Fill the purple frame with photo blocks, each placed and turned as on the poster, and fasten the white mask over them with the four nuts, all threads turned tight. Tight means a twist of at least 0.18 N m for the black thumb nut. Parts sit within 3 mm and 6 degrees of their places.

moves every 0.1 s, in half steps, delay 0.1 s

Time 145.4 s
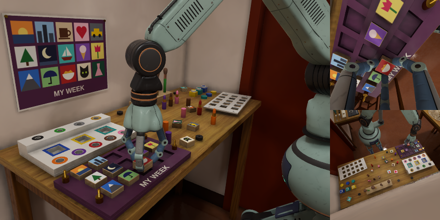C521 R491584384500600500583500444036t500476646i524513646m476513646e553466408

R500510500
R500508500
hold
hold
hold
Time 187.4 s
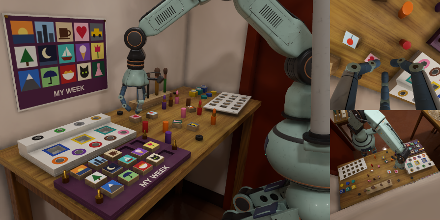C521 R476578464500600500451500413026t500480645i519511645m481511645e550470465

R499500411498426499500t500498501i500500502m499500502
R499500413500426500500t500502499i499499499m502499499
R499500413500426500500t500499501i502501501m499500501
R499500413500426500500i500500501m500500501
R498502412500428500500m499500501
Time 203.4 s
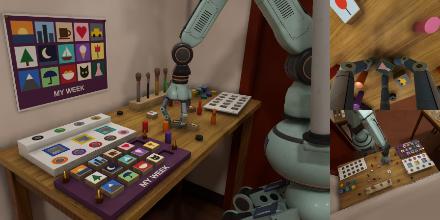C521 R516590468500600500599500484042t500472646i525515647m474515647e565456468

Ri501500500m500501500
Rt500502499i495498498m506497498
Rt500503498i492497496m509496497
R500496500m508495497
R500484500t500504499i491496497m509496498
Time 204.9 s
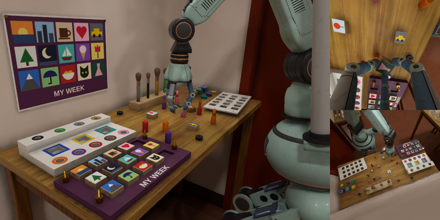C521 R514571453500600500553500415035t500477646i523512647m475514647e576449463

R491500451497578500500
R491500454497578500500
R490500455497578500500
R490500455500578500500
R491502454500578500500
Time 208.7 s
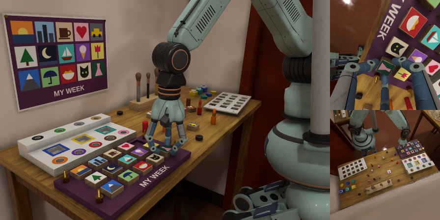C521 R506586405500600500419500558037t500476646i524513647m474515647e558463439

Rt500493501i504503500m496503500
Rm498501500
Rt500496500i503502500m502499500
Ri503502500
R500500500m502499500
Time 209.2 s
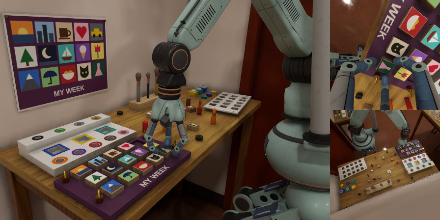C521 R506586405500600500419500558047t500469647i526515647m471517647e558463439

R502500501i503501500
R503500503i503501500
R503498503
R502484501i501500500
R502468504500498500500i499499500
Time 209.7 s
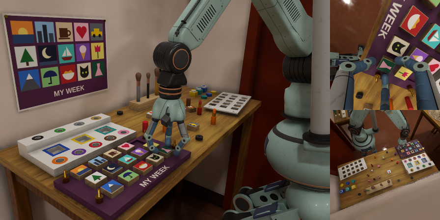C521 R506586406500600500419500558048t500468646i529517646m473516647e558463440

R511456522500484500500
R521452546500466500500
R532468571501446498500
R539488584503432500500
R539498587502426501500
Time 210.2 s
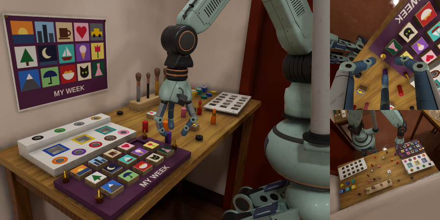C521 R511576418500600500405500530047t500468646i528516646m473516647e566455447

R538500583500426500500
R539500582501424498500
R537500580503424500500
R536500582503424500500
R538500583503426500500
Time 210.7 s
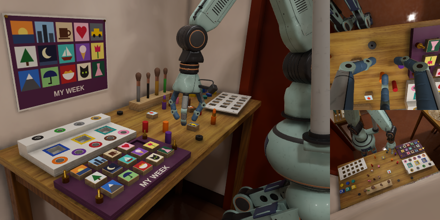C521 R522576441500600499408499460047t500468646i528516646m473516647e576449458

R539502584503428500500
R539506582503434500500
R528520560503452500500
R516532534503472500500
R506526515501486498500
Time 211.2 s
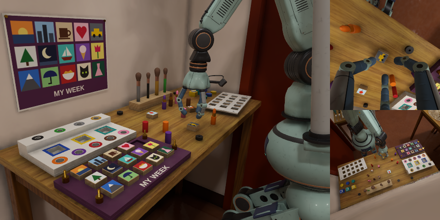C521 R530579460500600499444499417047t500468646i528516646m473516647e582446465

hold
hold
hold
R500510503t500499500m499500500
R502522504
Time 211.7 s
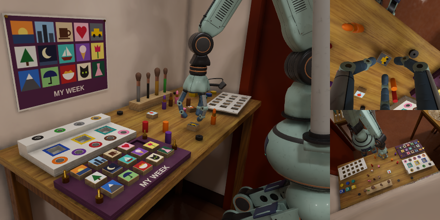C521 R531581462500600500447500415047t500468646i528516646m473516647e580447466

R502532504
R502534504
R500530503
R500522500
R500512500
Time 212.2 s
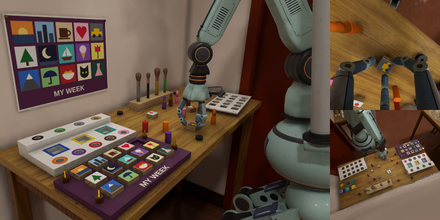C521 R531589463500600500447500415048t500467646i528516646m472516647e574451466

hold
hold
hold
Rt500511500i491495500m510495500
Rt500503499i496498499m504498499
Rt500503500i497498500m504498500
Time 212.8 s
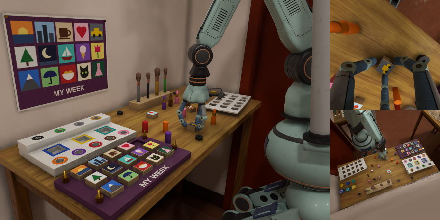C521 R531590463500600500447500415041t500472646i525514647m475514647e572451466

Rt500504501i500501500m500501500
Rt500503501
Rt500504500
Ri497498499m504498499
Rt500504498i492496497m508496497
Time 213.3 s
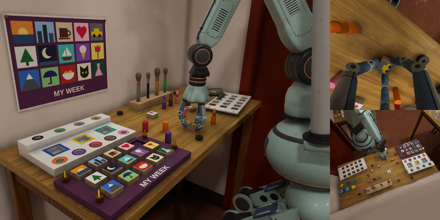C521 R531590463500600500447500415039t500476647i525514647m475514647e572451466

R500494500
R500482500t500505498
R500460500i493497498
R500434500
R489416491500488500500t500504499
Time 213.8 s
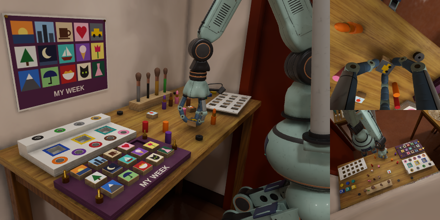C521 R531584463500600500447500415036t500477646i524513646m476513646e576449466

R470408473500466500500
R446424452500446500500
R423460433500434500500
R410490423501426498500
R410500423500424500500
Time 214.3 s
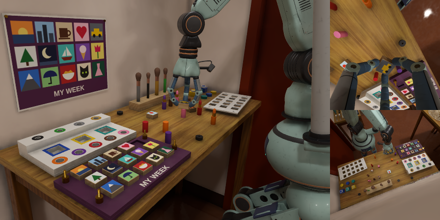C521 R518566451500600500488500401036t500477646i524513646m476513646e584445463

R415500424499426502500
R415500424499424502500
R412506424500424500500
R409512422502426501500
R423534433500432503500
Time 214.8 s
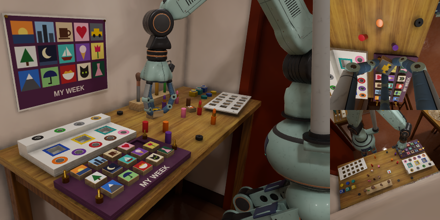C521 R494567429501600501557500418036t500477646i524513646m476513646e565456453

R447566454499442502500
R471576476499462502500
R488568493499484502500
R497546500
R502520501
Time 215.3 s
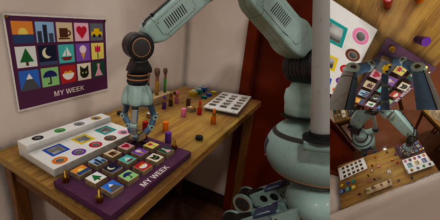C521 R484583420501600501583499445036t500477646i524513646m476513646e550470445

hold
R502500501499500502500
hold
hold
hold
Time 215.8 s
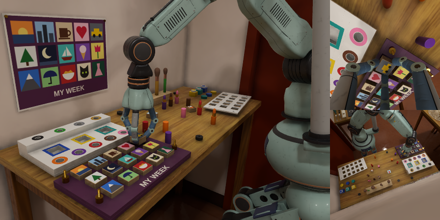C521 R484584420500600500583500444036t500477646i524513646m476513646e549470445

R499502502500502500500
R499504502
R499506502
R500508500
R500508500
R500506500
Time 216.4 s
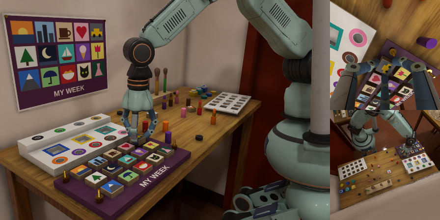C521 R484585420500600500583500444036t500477646i524513646m476513646e549471445

hold
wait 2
Rt500502499i496499499m504499499
Rt500499500i499500500m501500500
Rt500498500i502501500m498501500
Rt500496500i504502500m496502500
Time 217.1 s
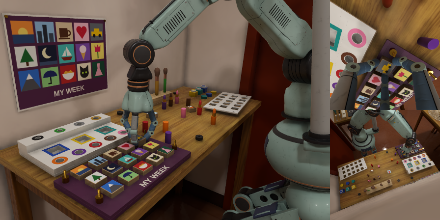C521 R484586420500600500583500444036t500477646i524513647m476514647e548471445

Rt500496500i504502500m496502500
Rt500495500
Rt500496500i500501500m500501500
Rt500497500i499500500
hold
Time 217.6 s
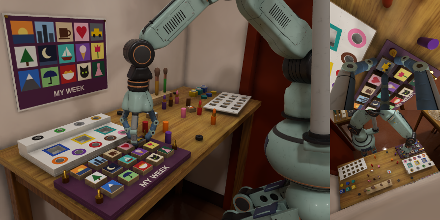C521 R484586420500600500583500444046t500471646i528516647m472515647e548471445

R502500501
hold
R502500501
R502492501t500499500
R502478501
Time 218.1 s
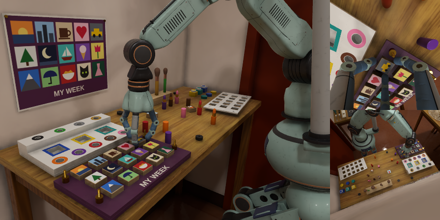C521 R484586421500600500583500444046t500469646i527515647m473516647e549471445

R500460500500502500500
R501442498500506500500
R504438495500520500500
R506444492500544500500
R509462486500556500500
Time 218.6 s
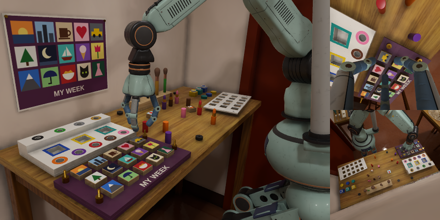C521 R485573420500600500575500434047t500468646i527515647m473516647e553466446

R514482477498556499500
R514494477498546499500
R509498486501534498500
R505498494501522498500
hold
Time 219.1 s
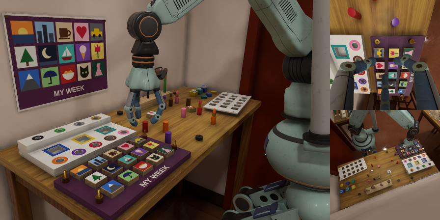C521 R488569416500600500541500409047t500468646i527515647m473516647e557463445

hold
hold
R514496524500508500500t500488500i511506500m489506500
R529492550500518500500t500476500i521512500m479512500
R544492575499528502500t500475500i522513500m477513500
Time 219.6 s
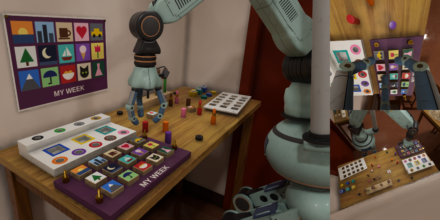C521 R490568419500600500535500406057t500463647i531518647m469518647e558462446

R555496593500536500500t500483500
R561498602500544500500
R562500604500548500500
R565500603501550498500
R566500602501552498500i501501500
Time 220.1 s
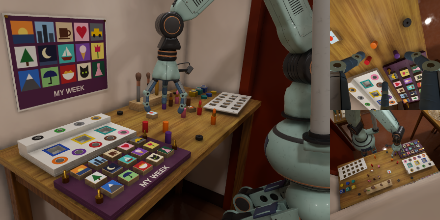C521 R505567445499600500496500400101t500441647i550529647m449529647e571452459

R567500597501554498500
R570500597501554498500
R572500598501556498500
R573500594501558498500
R574500593501558498500
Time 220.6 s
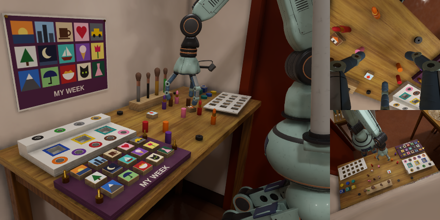C521 R524567473500600500447499416101t500441647i551529647m449530647e585445467

R578500594501558498500
R580498592501558498500
R581498590501558498500
R583500587501558498500
R585500586501558498500
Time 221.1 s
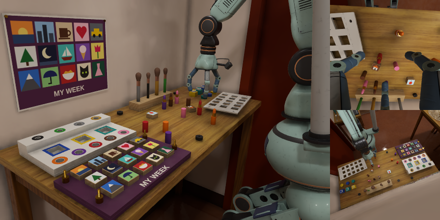C521 R545567498499600499410499457101t500441647i551529647m449530647e597442469

R586500587501556498500
R587500586501554498500
R590500583501552498500
R591502581501550498500
R593508579501548498500
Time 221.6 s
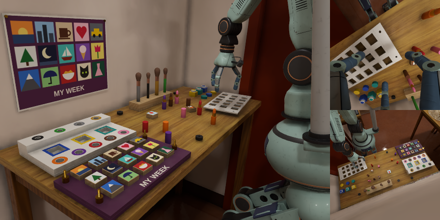C521 R569567521499600499400499508101t500441647i551529647m449530647e601441471

R591518578503546497500
R579538568503540497500
R562554554501534498500
R537558533501522498500
R516552516
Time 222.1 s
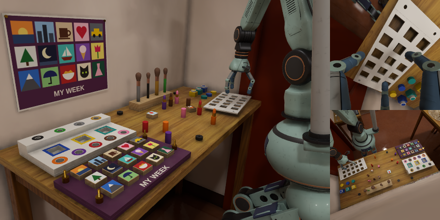C521 R589576539499600500411499545101t500441647i551529647m449530647e600445484

R505530504501502498500
R500510500
hold
hold
R500504497
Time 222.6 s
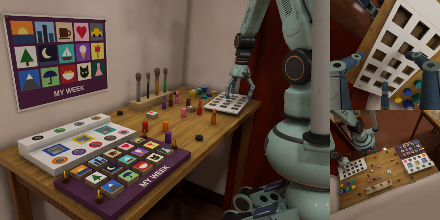C521 R590582539500600500412500547101t500441647i551529647m449530647e598448491

R499510494
R499516494
R500522497
R498526499
R500526500
